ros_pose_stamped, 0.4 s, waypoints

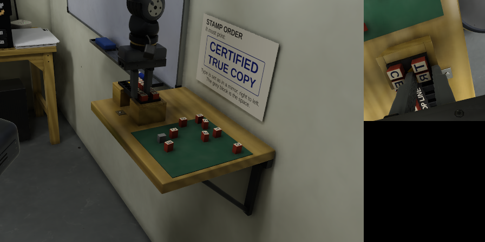R 384 -315 906, 0 1 -100, -59 81 1, 24. Base. Camera -501 -464 1304, 88 3 -47, 9 -99 9
pose: {position: {x: 0.3839, y: -0.3154, z: 0.9063}, orientation: {x: -0.312, y: 0.950, z: 0.006, w: 0.003}}
gripper: {position: 0.0240}
base: {forward: 0.0000, left: 0.0000, turn_left: 0.000}

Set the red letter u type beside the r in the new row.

pose: {position: {x: 0.3846, y: -0.3156, z: 0.9142}, orientation: {x: -0.312, y: 0.950, z: 0.005, w: 0.003}}
gripper: {position: 0.0314}
